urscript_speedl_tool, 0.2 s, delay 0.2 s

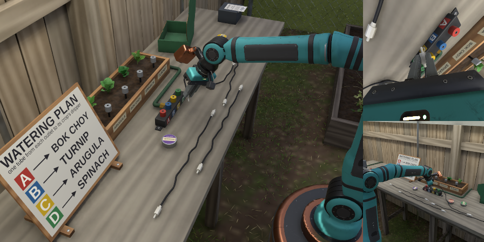R 28 835 1180, -43 89 11, -80 -33 -51, 13. Camera 1778, 0 64 77, 100 0 0

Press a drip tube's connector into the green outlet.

speedl(in_tool([-0.076, -0.022, 0.002, -0.25, -0.36, -0.62]), a=5)
rq_move(255)
